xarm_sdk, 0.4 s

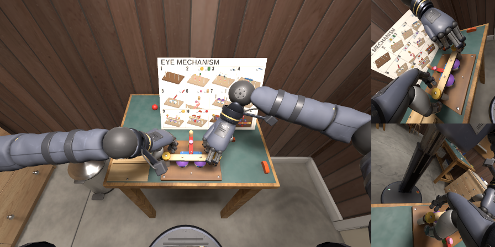R 391 -109 958, -1 0 -100, -81 59 1, 44, tips 15 17 125, 24 76 126, 6 76 125, -10 40 66, -22 39 60. L 391 69 958, -1 0 -100, -79 62 1, 43, tips 15 -18 125, 24 -76 126, 7 -76 125, -10 -40 66, -21 -39 59. Base. Head 0 52. Camera 126 0 1473, 61 0 -79, 0 -100 0
right.set_servo_cartesian([390.8, -108.6, 957.6, 179.6, 0.0, -126.3])
right.set_gripper_position(386)
right.move_thumb(14.8, 17.4, 124.7)
right.move_index(24.3, 75.9, 125.7)
right.move_middle(6.5, 76.0, 124.8)
right.move_ring(-9.9, 40.3, 66.0)
right.move_little(-21.6, 39.1, 59.6)
left.set_servo_cartesian([390.7, 69.0, 958.3, 179.7, -0.2, -128.1])
left.set_gripper_position(380)
left.move_thumb(14.7, -17.6, 124.8)
left.move_index(24.1, -75.5, 125.5)
left.move_middle(6.5, -75.5, 125.2)
left.move_ring(-9.5, -40.0, 66.1)
left.move_little(-21.0, -38.8, 59.4)
base.move(0.0, 0.0, 0.0)
head.move(0.1, 52.1)

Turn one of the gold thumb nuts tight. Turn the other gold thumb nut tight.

right.set_servo_cartesian([390.9, -108.8, 952.3, 179.8, 0.0, -125.5])
right.set_gripper_position(388)
right.move_thumb(14.9, 16.6, 123.9)
right.move_middle(7.1, 76.6, 124.9)
right.move_ring(-9.9, 40.3, 66.2)
right.move_little(-21.0, 39.1, 58.8)
left.set_servo_cartesian([389.9, 69.0, 953.2, 179.8, 0.0, -127.4])
left.set_gripper_position(379)
left.move_thumb(14.7, -17.7, 124.8)
left.move_index(24.1, -75.6, 125.5)
left.move_middle(7.1, -76.3, 125.7)
left.move_ring(-9.6, -40.0, 65.6)
left.move_little(-20.7, -38.8, 59.5)
base.move(-0.2, 0.0, 0.0)
head.move(0.0, 52.0)
